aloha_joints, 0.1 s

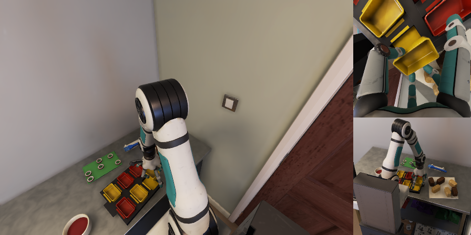R joints 16 20 133 -1 27 69, 421 -101 98, -1 0 -100, 10 -100 0, 59, tips 0 -38 146, 99 -32 140, 22 30 146, -22 31 146, -97 -32 140. Torso joints 727. Base. Camera 2 125 866, 55 -56 -62, -71 -70 0
[0.273, 0.348, 2.323, -0.010, 0.474, 1.207, 0.38, 0.000, -0.038, 0.146, 0.099, -0.032, 0.140, 0.022, 0.030, 0.146, -0.022, 0.031, 0.146, -0.097, -0.032, 0.140, 0.727, 0.000, 0.000, 0.000]

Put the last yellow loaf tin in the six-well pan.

[0.240, 0.354, 2.359, 0.014, 0.435, 1.133, 0.28, 0.000, -0.034, 0.145, 0.098, -0.032, 0.140, 0.020, 0.027, 0.145, -0.021, 0.029, 0.146, -0.098, -0.032, 0.140, 0.727, 0.000, 0.000, 0.000]
